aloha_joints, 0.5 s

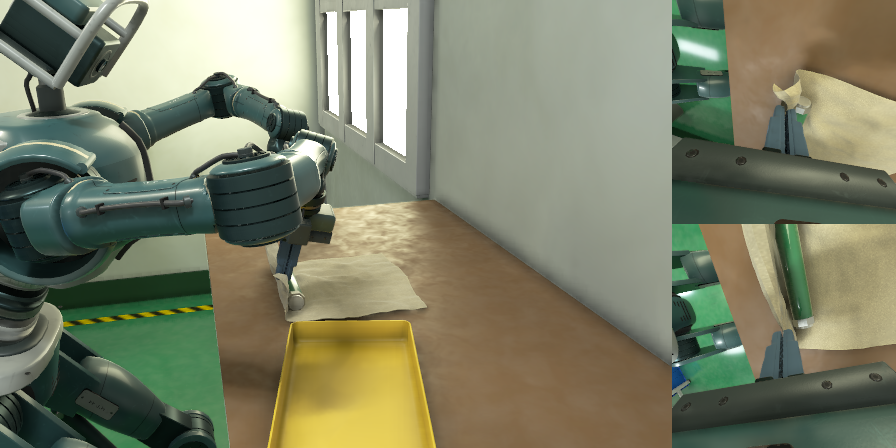R joints 103 39 -98 113 -65 79 -18, 358 -83 875, -22 20 -95, 97 1 -22, 2. L joints 106 40 -102 114 116 -77 -18, 356 92 875, -21 -20 -96, 98 1 -22, 2. Torso joints 261. Base. Camera 259 -1034 1266, 18 93 -31, 98 -20 -2
[1.851, 0.694, -1.772, 1.992, 2.029, -1.347, -0.321, 0.02, 1.796, 0.674, -1.712, 1.971, -1.132, 1.372, -0.311, 0.01, 0.261, 0.000, 0.000, 0.000]

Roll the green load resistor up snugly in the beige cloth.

[1.742, 0.583, -1.798, 1.682, 2.121, -1.440, -0.515, 0.05, 1.699, 0.565, -1.744, 1.663, -1.041, 1.463, -0.503, 0.00, 0.262, 0.000, 0.000, 0.000]
